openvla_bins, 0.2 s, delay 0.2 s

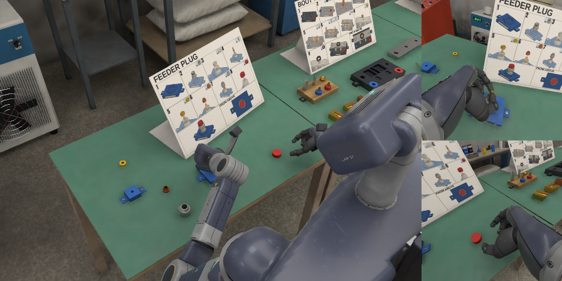R 277 20 1388, -69 38 62, 23 -69 68, 27, tips 16 18 124, 15 76 125, 6 43 75, -10 40 66, -21 39 59. L 15 35 1320, 29 0 96, 92 28 -28, 0, tips 18 -35 106, 20 -54 108, 6 -45 62, -10 -43 56, -22 -42 51. Base. Camera 1051, 0 -71 -71

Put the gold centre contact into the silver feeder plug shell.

128 128 128 128 128 128 72 128 128 128 128 128 128 128 128 128 128 128 128 128 128 128 128 135 135 129 128 128 1 128 128 128 128 128 128 128 128 128 128 128 128 128 128 128 128 128 128
